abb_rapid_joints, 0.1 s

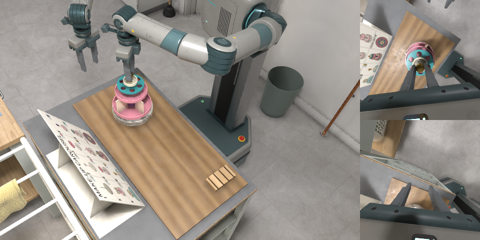R joints 102 33 -104 85 -79 84 -55, 687 -210 140, 0 0 -100, -96 -26 0, 60. L joints 108 17 -95 87 106 -91 19, 625 31 236, 0 0 -100, -77 -64 0, 28. Torso joints 722. Base. Camera 1101 863 1175, -42 -45 -79, -78 62 6
T_ROB_R: MoveAbsJ [102.4,32.8,-103.7,84.5,-79.3,84.0,-55.3], vmax, fine, tool0;
T_ROB_R: g_MoveTo 60.0;
T_ROB_L: MoveAbsJ [107.6,17.2,-94.8,87.1,106.4,-91.2,19.2], vmax, fine, tool0;
T_ROB_L: g_MoveTo 27.9;
Set_torso [721.7];
Set_base [0.0,0.0,0.0];

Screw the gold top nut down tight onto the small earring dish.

T_ROB_R: MoveAbsJ [102.3,32.9,-103.7,84.6,-79.3,84.0,-55.3], vmax, fine, tool0;
T_ROB_L: MoveAbsJ [105.4,17.3,-91.6,87.1,104.3,-93.6,-14.9], vmax, fine, tool0;
T_ROB_L: g_MoveTo 18.8;
